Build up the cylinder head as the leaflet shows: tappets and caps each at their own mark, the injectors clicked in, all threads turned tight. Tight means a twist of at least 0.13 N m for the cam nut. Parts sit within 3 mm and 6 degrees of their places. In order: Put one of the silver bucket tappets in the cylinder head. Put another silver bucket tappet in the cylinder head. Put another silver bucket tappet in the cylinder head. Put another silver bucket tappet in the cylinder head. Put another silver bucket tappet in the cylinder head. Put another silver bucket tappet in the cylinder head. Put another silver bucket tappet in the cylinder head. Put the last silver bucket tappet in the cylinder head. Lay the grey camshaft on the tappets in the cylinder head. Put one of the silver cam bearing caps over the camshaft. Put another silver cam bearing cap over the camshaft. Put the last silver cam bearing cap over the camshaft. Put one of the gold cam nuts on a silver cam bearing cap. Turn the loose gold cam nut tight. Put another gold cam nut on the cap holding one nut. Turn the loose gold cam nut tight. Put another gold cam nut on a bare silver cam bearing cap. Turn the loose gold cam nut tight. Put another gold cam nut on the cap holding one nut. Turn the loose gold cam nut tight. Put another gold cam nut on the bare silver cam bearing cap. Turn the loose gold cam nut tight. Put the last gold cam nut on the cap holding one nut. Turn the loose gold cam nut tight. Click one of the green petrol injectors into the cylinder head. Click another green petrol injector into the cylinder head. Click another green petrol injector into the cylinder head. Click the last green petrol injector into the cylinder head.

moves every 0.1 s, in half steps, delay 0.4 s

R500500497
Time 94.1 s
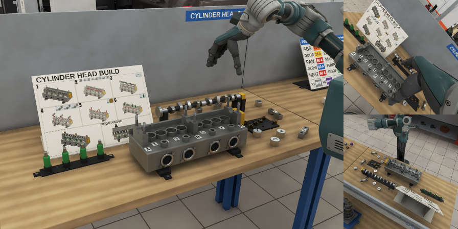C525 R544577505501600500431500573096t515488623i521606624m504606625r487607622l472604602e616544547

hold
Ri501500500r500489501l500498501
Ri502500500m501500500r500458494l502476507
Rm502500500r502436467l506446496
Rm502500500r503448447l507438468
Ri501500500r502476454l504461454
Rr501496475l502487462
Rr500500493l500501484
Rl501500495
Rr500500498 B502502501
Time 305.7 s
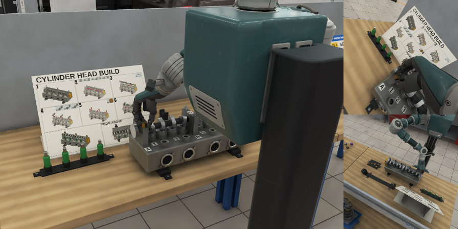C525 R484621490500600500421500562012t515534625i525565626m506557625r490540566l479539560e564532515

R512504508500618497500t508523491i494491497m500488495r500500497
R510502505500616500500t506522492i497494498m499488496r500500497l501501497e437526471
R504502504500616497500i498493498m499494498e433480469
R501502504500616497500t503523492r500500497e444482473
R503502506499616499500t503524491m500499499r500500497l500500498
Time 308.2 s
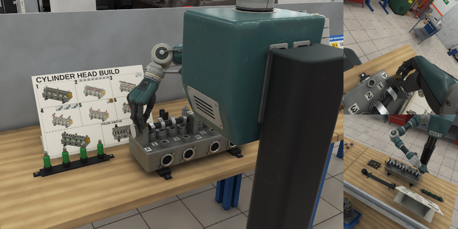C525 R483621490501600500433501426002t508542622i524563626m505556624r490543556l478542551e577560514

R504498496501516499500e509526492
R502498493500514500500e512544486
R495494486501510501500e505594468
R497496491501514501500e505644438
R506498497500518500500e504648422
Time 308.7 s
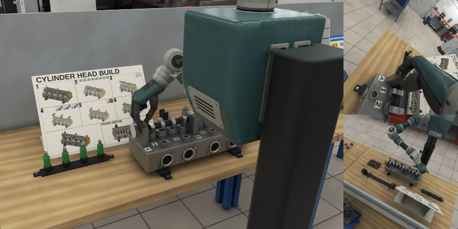C525 R483621490500600500407500464001t508543621i526563626m506556624r490543556l478542551e585559513

R508498500500520500500t509514494i496488496e500610432
R507500502501518499500e496572449
R506500500499512499500
hold
Rt509512496i496485495
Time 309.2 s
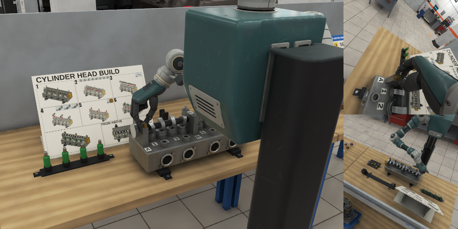C525 R483621490499600500403499476001t508542622i526562625m506555625r490543556l478542551e587583503

R506498497501500499500
Rt507510496
Rt503505499i498491498m500497499
R504498496501498499500t499500500i500499500m500500499
R504498496501496499500t500499500i500501500m500501500
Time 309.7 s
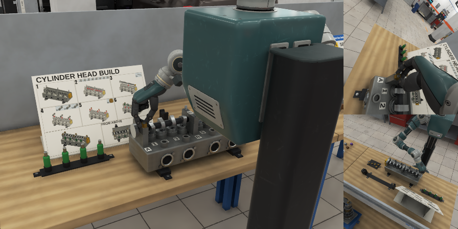C525 R483621490500600499401500484000t509544621i525564626m506552623r490543556l478542551e586593496

R503500494500494500500t500498499i500501499m500501499
R502500496500488500500t500498499i500500499m500501499
R500500494500476500500t500497499i500500499m500502499
R500498494501458499500t501489502i499504499m500512501r500499504l500499503
R499498496500436500500t503486503i498505499m500516502
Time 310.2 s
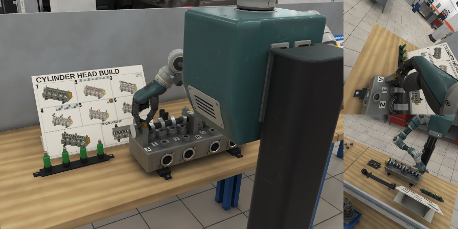C525 R484621491500600500401500483003t510543622i525568627m506554624r490543556l478542551e586592496

R497498494500416500500t504487503i498504499m500517502r500498507l501498506
R497500494501402501500i499501499m500513501l500499503e436480519
R497498497501396501500t502496501i500497500m500505501r500500504
R497500497500394500500i500495500m500497500r500500502l500500502
R499498499501396499500m500494500r500500502
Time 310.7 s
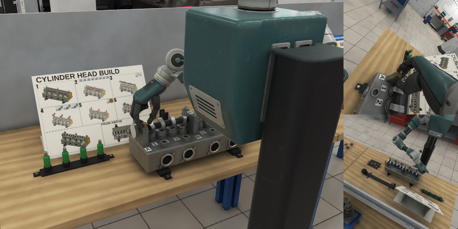C525 R484621491501600500410501457020t511533623i525573626m506564624r490542559l478541553e584590499

R499500496503396500500t501499500
R499498496501394501500i500499500r500500502l500500502e413430518
R497500494500394500500e416400524
R497498497501396499500e416384521
R496500496501396501500e416390507
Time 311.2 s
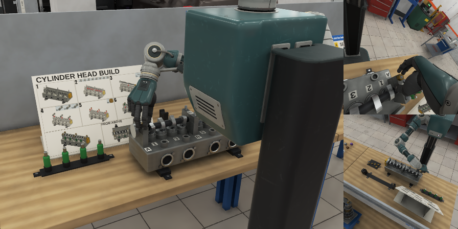C525 R484621490500600500468500405032t514525625i524571625m506573625r490541564l478540557e565583503

R495500494501394501500t493500500e422406493
R493500493500394500500t489499500e430420483
R492500488500394500500t486497500e437434479
R491502484499392501500t484494500e451438480
R499504493500400500500t490496500
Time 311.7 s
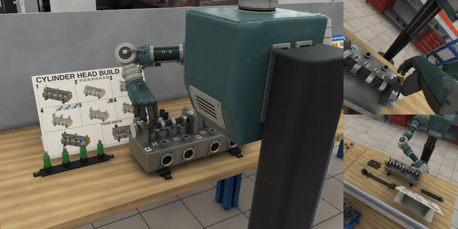C525 R485621491500600500562500422029t524525624i524570625m506570625r490541566l478540559e545561507

R501502499500412500500t498499500
R503500500500438500500t503500500
R500498497500468500500t506501500
R500500497
hold
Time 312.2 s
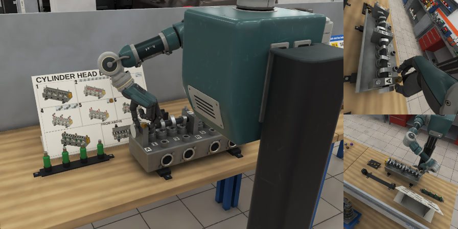C525 R483621490500600500600500501031t511524624i524569625m506570625r490541566l478540559e531544503

hold
R496500493501504501500t500502500i500498500m500498500
R492498488501506501500t500504500i500496500m500495500
R493498490500506500500i500496500
R496500496500506500500t500503500i500496500m500495500
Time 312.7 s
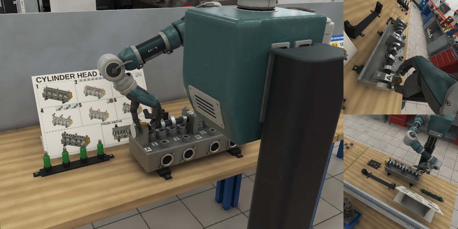C525 R484621490501600500596499529031t515524624i524569625m506570625r490541566l478540559e530541503

R499500499500510500500t500503500i500496500m500495500
R500500497500516500500t500503500i500496500m500495500
R500498497500530500500t500503500i500496500m500495500
R500500497500548500500t500503500i500496500m500495500
R499500499500572500500t500503500i500497500m500495500
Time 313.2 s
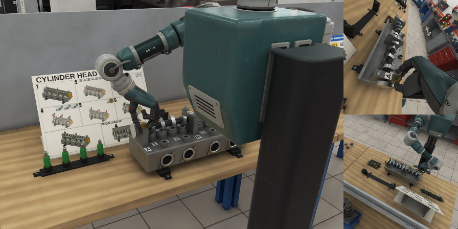C525 R483621489500600500597500525023t515527624i524566625m506565625r490541566l478540559e529542502

R500500500500590500500t500504500i500501500m500495500
R499498501499598501500t500499500i500499499m500499499
R499500501499600501500t502510497i499494498m500494496r500500499l501500499
R500500503500602500500t504521492i498488496m499488493r500500497l501500498
R500498503500602500500t505529488i497485495m499484492
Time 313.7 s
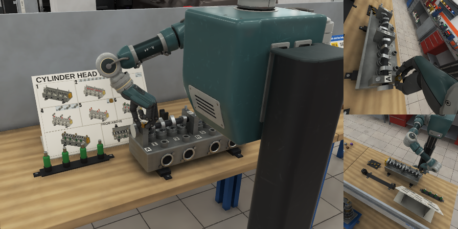C525 R483621489500600500600500491013t515531624i524561626m506558626r490541566l478540559e530545503

R501498504500602500500r500500497l501500497
R501498504500600500500t512522491i497484494r500500497e580502530
R507498507500590500500t510519492m500490495l500500498
R508498506501574501500r500500497l500500498
R508498506501546501500
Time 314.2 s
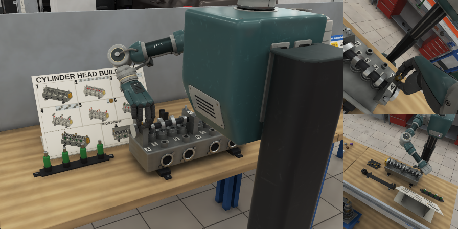C525 R482621489501600500558500418007t507536622i524560625m506557625r490541564l479540558e541550508

Rt512519492i496484494m498488494r500500497l500501498
hold
Rr500501497l500501498
hold
R508498506501508501500
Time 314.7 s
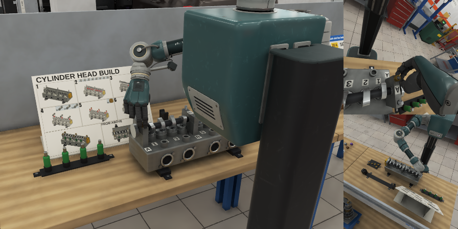C525 R482621489501600500493500400000t505544620i525558625m508553624r490541560l479540554e557551513

R508498506501524501500t512519492i494484494m497486493r499501499l500501499
R511498506501544501500
R511498506503562500500
R508498506500568500500
R508500506500564500500
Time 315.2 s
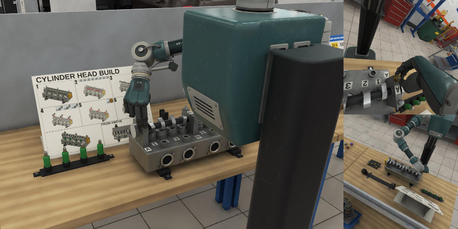C525 R481621489500600499489499401000t506544620i527557625m508553624r491541557l479541552e558551514

R508502506500546500500
R510504505503522500500
R508504503503506500500
Rt511514494i496482493m500486493r500501499
hold
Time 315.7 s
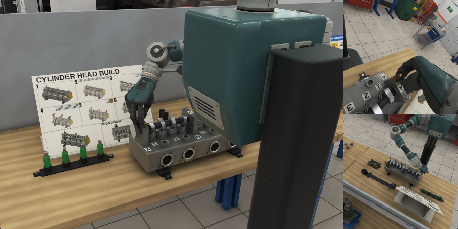C525 R482620489500600499444499417000t505547619i524557626m504555625r490542556l478542551e570549516

Rt510513494i496483493
Rt507505498i497490495m497492495r500499502l500499501
Rt506488504i499503499m498505499r500498507l501498505
R514504503t506476505i500511499m499514500r500498506
R513500502t507473506i500512500m500515501l501498507
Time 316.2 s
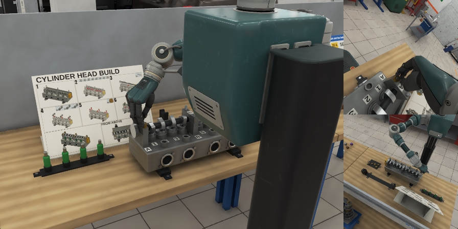C525 R481620490499600499435499424000t510550619i524557626m509552625r490543556l478542551e573547516

R510490499t508470506i500510500m500512501r500500502l500499504
R503474497t504485502m499505501r500500502
R513454505t500498500i500501500r500500502l500500501
R532448520501494499500t498504500i500498500r500500502
R561464542500486500500r500500502
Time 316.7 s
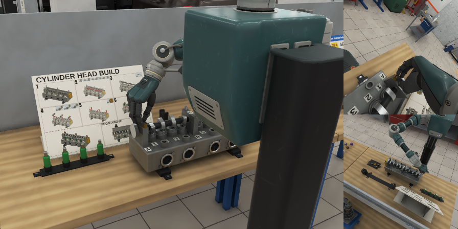C525 R483620491500600500435500424015t513534623i523566625m508563625r490541562l479539556e574547516

R581486558500476500500
R593500564500464500500
R591500565501456499500r500500501
R590502564501452499500
R590502564501450499500
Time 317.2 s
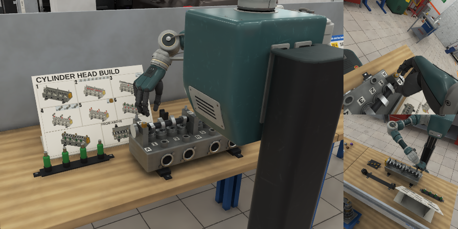C525 R488611494500600500437500422031t515523625i523570625m507569626r490540565l478539559e580542516

R593502564501448499500e519494496
R594502566501448499500
R594502566501448499500
R594504566500448497500
R591502565503448497500
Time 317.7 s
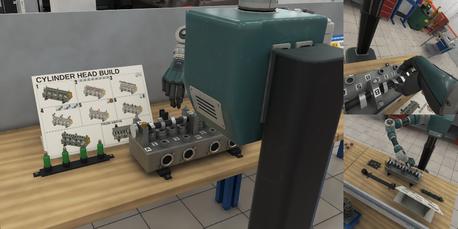C525 R513611512499600500471500404029t515524625i523569625m507569626r490540566l478539559e592544515

R591502565503448497500
R591500565503448497500
R594502566501448499500
R594502566501448499500
R594502566503448497500
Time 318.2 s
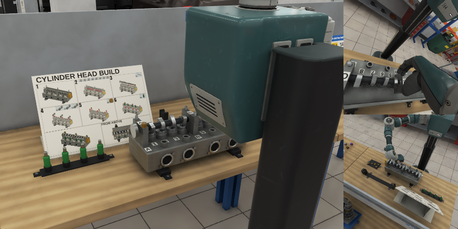C525 R537611529499600499515500401029t515524625i523569625m507569626r490540566l479539559e596543514

R592500567503448497500
R592500567503448497500
R592504567503448497500
R591512565503448497500
R584530561503450497500
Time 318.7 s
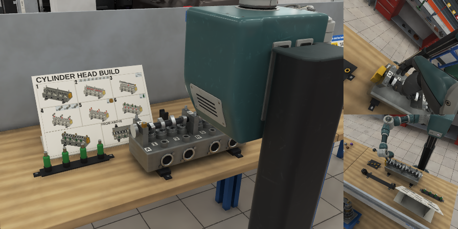C525 R561612546499600499556500417029t515524625i523569625m507569626r490540566l479539559e600541512

R573552555501454499500e497494500
R554580540501462499500e484510504
R533594527504472499500e481540506
R514600509503484500500
R504592502
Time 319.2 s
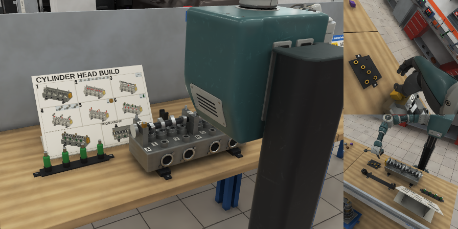C525 R584615562500600499586500449029t515524625i523569625m507569626r490540566l479539559e605541511

R499574499501498499500
R497560497
R497540497
R499524496
R500510494
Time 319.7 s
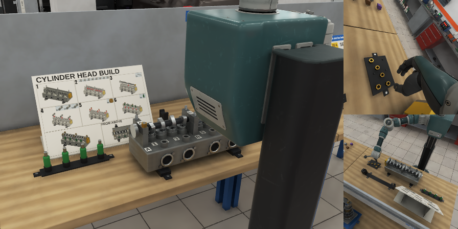C525 R592637569499600499595500467029t515524625i523569625m507569626r490540566l479539559e601549512

R500502497
hold
hold
hold
R499498496
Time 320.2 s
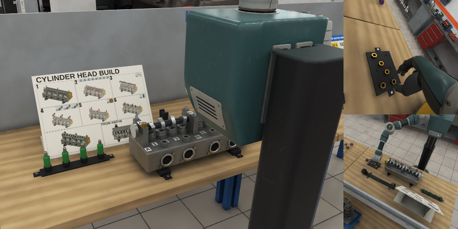C525 R592647568500600500595499468029t515524625i523569625m507569626r490540566l479539559e597555512

hold
R497496494
hold
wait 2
R499510493
R498526489
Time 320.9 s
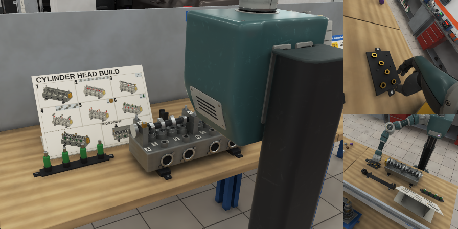C525 R592647568500600500595500468029t515524625i523569625m507569626r490540566l479539559e597555512

R496540487
R496542490
R497536494
R499524496
hold
hold
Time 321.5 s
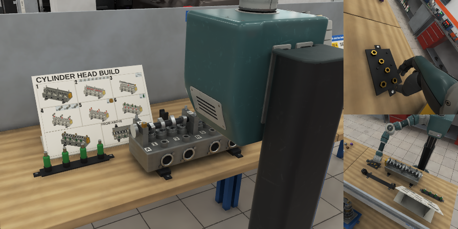C525 R592652567500600500595500468029t515524625i523569625m507569626r490540566l479539559e595557512

R502498496
hold
hold
hold
Rt500504500i500497500m500496500
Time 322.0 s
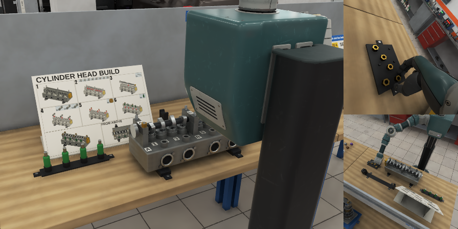C525 R591657567500600500595500468029t515524625i523569625m507569626r490540566l479539559e593561512

Rt500506500i500495500m500494500
Rt500506500i500495500
Rt500506500i500495500m500500499
Rt500506500i500495500
Rt500506500i500495500
Rt500502499i500499500m500498500
Rt501506498i500497499m499495499r500500499
Rt501510496i499495498m499493498r500500497l501500497
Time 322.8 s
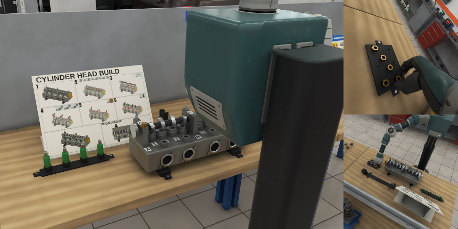C525 R592657567500600500595499468019t515531625i523563625m507565626r490540566l479539559e593561512

Rt502512496i499494498m499492497
R497496497r500500497
R499488496t501511497i499494498m500491497r500500497l501501497
R499476496
R499458496r500500497
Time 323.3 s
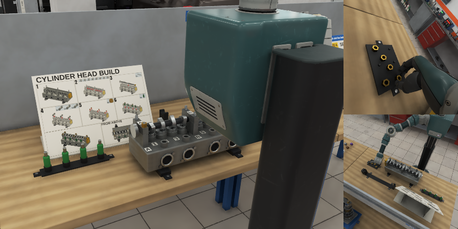C525 R592657567500600500595500468014t515534624i524561625m506566625r490540565l479539559e593561512

R499444496i499495498r500500497l500500498
R500422497500498500500i499494498l500500498
R500402497500494500500r500501497l500500498
R500388497500480500500t501509497l500501498
R497384494500466500500
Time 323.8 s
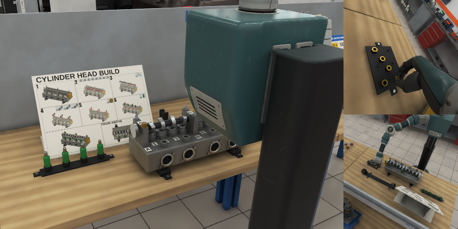C525 R591653567500600500595500468007t515538623i524559625m506562624r490540561l479540554e595558512

R490382490500448500500e560430479
R477388484501434499500r499501499l500501499
R453404470501426499500
R431428458501422499500
R411454449500422500500m500495498r500502499
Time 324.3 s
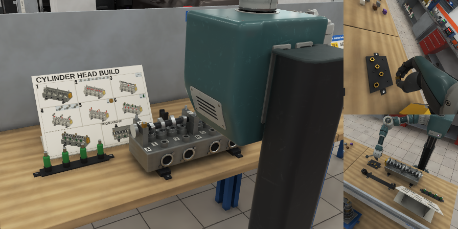C525 R591630567500600500598500480006t515538623i523557624m506562624r490541557l479541551e607544510

R403478443500422500500
R397492440500422500500
R397498440500422500500e496490501
R397500440500422500500e488490505
R397500440500422500500e487492507
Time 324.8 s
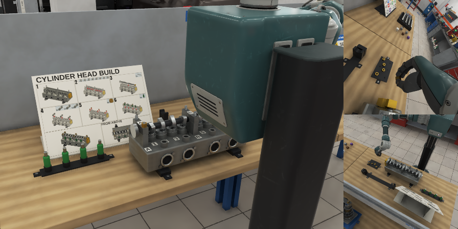C525 R581609561500600500593500536006t514538623i523557624m506562624r490542556l478542551e619532504

R397498440500422500500e486494508
R397500440500422500500e480496511
R397500440501424501500e476496512
R397500440501422501500e476494512
R399498438500422500500e471494513
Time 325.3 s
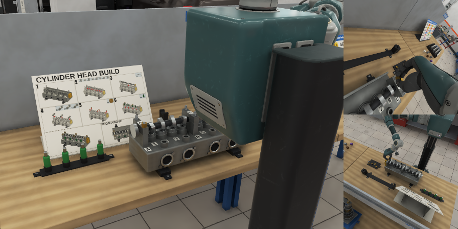C525 R555608547501600500550500587006t514538623i523557624m506562625r490543556l478542550e617530505

R400498440500422500500e461494514
R397500440499424501500e457492515
R397500440499422501500e451492515
R397500443500422503500e446488515
R397498443501424501500
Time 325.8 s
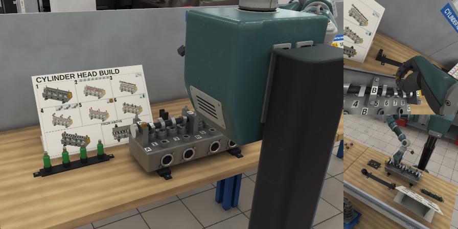C525 R527608531501600500477500597006t514538623i523557624m506562625r490543556l478542550e610528508

R399500441500430500500
R399500441499436501500t503508498m500494498
R406500446499452501500
R417500452500470503500
R436510461499486501500
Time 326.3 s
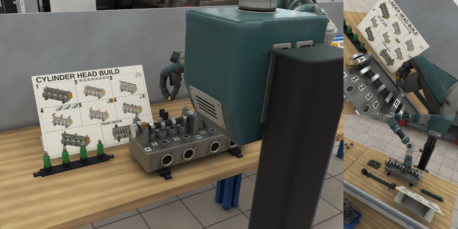C525 R501608517501600500421500561006t514538623i523557624m506562625r490543556l478542550e595525513

R456522473499494501500t501510497i499495499e446514501
R475524485e469516502
R489520494
R497512497
R500504497
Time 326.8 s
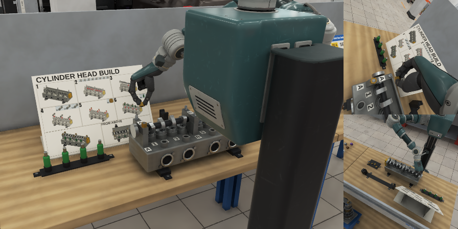C525 R479609504500600500404500528006t515538624i523557624m507561625r490543556l478542550e575523515

hold
hold
R496508498
R493516498
R493518498
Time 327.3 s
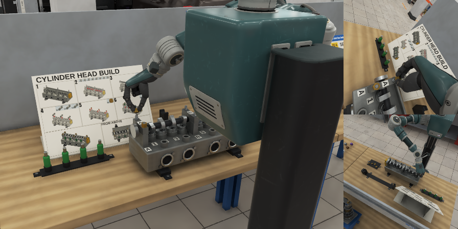C525 R476613503500600500404500527006t515538624i523557625m507561625r490543556l478542550e571526515

R496514498
R500516497
R500516494t503505499i499496499m500495498
R499514496
R500516497t504506498i499495498m499494497
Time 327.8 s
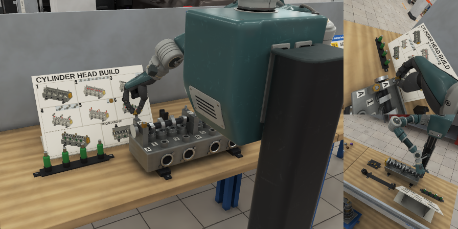C525 R475616503500600500404500527006t514538624i524557625m507562625r490543556l478542550e570528515

R500516497t504509497m499494497
Rt504510497
hold
hold
R500510497503508500500
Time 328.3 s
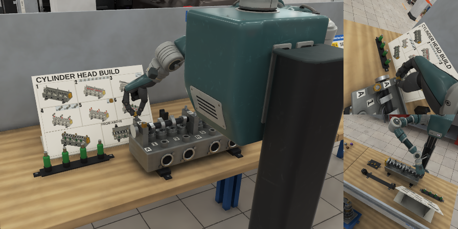C525 R475618503499600500404500527006t514537624i523556625m506561625r490543556l478542550e569530516

R502508496506516503500
R503506494510522505500
R503504494510526505500
R500504494511530506500
R500506494512532508500
R500506494514532506500
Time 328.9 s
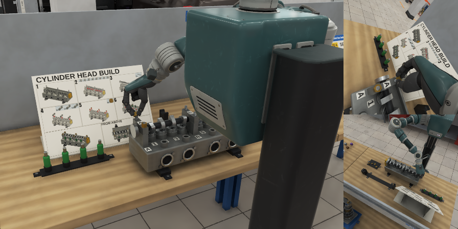C525 R475618503499600501405499530006t514537624i523556624m506561625r490543556l478542550e570532516

R500506494515532505500
R499506493514532503500
R497506494511530503500
R499506496510526502500
R499504496510522502500
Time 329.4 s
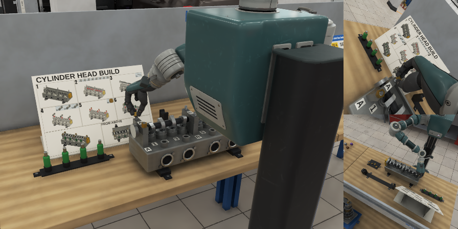C525 R475617503495599511414490551006t514538624i523556625m506562625r490543556l478542550e568540516

hold
R499504499503506500500
hold
hold
R500504497504506499500
